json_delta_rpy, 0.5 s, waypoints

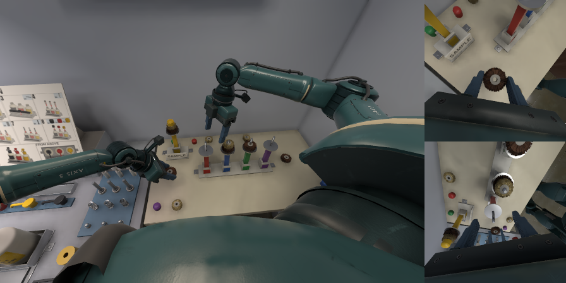R 436 -258 236, -1 21 -98, -100 -7 0, 73. L 457 -68 107, 4 -48 -88, -100 -8 0, 49. Base. Head -31 47. Camera 97 -41 622, 58 -35 -73, -52 -85 0

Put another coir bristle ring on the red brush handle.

{"right": {"position": {"x": -37.3, "y": -145.5, "z": -3.5}, "rotation": {"roll": -9.8, "pitch": -0.5, "yaw": -31.6}, "grip": 0.67}, "left": {"position": {"x": -8.7, "y": -104.0, "z": 109.5}, "rotation": {"roll": 0.1, "pitch": 0.1, "yaw": -18.5}, "grip": 0.33}, "base": {"forward": 0.1, "left": -0.1, "turn_left": 0.0}}
